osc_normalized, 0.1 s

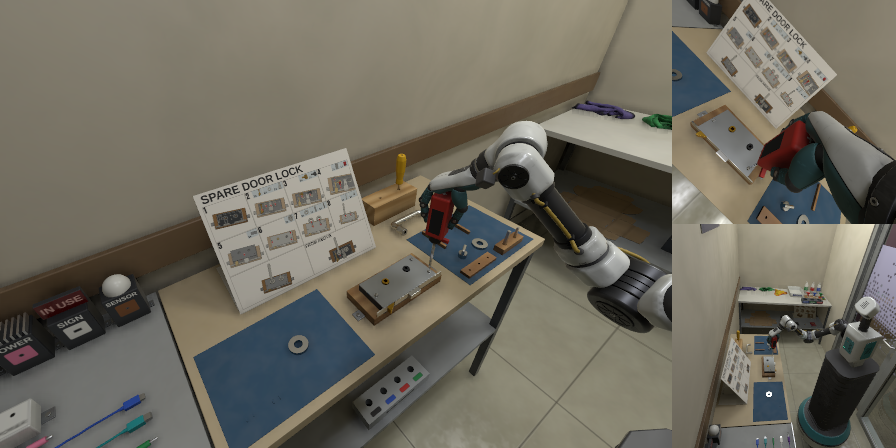R 519 -367 1011, 1 3 -100, 100 0 1, 35, tips 14 21 124, 24 71 126, 7 72 126, -10 43 56, -22 42 50. Base. Camera 316 220 1452, 52 -60 -61, -77 -64 -3

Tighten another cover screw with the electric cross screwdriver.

[-0.001, 0.000, -0.004, 0.000, 0.000, 0.000, 0.58, 0.000, 0.000, 0.000, 0.000, 0.000, 0.000, 0.000, 0.000, 0.000, 0.000, 0.000, 0.000, 0.000, 0.000, 0.000, 0.000, 0.000, 0.000]
